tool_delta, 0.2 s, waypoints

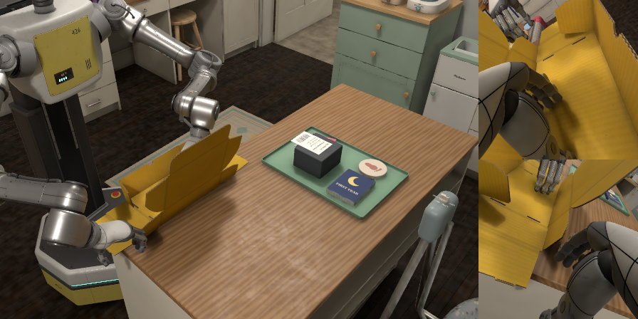R -320 944 815, -1 99 11, 79 -6 61, 73, tips 11 6 134, 25 96 135, 7 96 135, -12 96 131. L -169 964 1123, 1 100 -2, 43 1 90, 74, tips 11 -5 133, 24 -95 135, 6 -95 135, -12 -96 131. Base. Camera 1822, -1 62 79, 100 1 0

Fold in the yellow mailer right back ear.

R474529505501502504501t500500500i500500500m500501500r500500500 L501503517501501501498t500498500i500501500m500500501r500499500 B500500500
